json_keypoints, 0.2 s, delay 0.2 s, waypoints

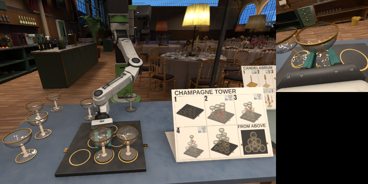R 1080 -45 62, 93 17 -34, 18 -98 0, 40. Base. Camera 1528 77 487, -92 5 -38, 6 100 -1
{"arm": {"points": [969.2, -64.5, 102.3, 1075.2, -15.0, 62.1, 1085.8, -74.1, 62.0]}, "base": [0.0, 0.0, 0.000]}

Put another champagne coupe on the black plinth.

{"arm": {"points": [884.5, -74.5, 130.7, 990.4, -22.4, 91.2, 1001.7, -87.9, 90.8]}, "base": [-0.4, 0.5, 0.000]}
